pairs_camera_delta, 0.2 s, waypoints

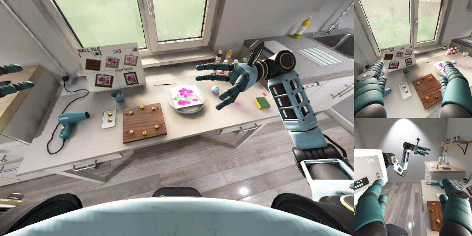R 93 -92 334, -95 30 -12, -32 -76 57, 112, tips 19 -66 131, 19 66 131, -19 66 131, -19 -66 131. L -413 -100 267, 18 -60 78, 98 16 -10, 112, tips 19 66 131, 19 -66 131, -19 -66 131, -19 66 131. Base. Head 0 55. Camera 653, 0 -57 -82

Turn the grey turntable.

R: position x=+0 y=+0 z=+0 rotation rx=+0.0 ry=+0.0 rz=+0.0 | L: position x=+0 y=+0 z=+0 | base forward=+101 left=-37 turn_left=+5.9 | head pan=+0.1 tilt=-0.1
